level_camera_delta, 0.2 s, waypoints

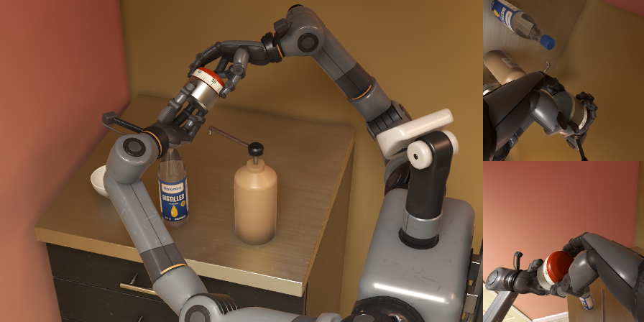R -73 841 1427, -59 53 -61, -76 -9 65, 64, tips 15 5 124, 27 87 125, 6 85 124, -14 43 56. L -100 861 1405, 60 -53 59, -14 -81 -57, 63, tips 19 -4 124, 27 -83 125, 6 -85 124, -13 -42 57. Camera 1244, 0 59 81, 100 1 0

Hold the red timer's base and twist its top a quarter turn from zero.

R500500498465533463486t507539493i499482499m500481496r500499501 L499499500501499501486t499460493i498522497m500521496r500501500
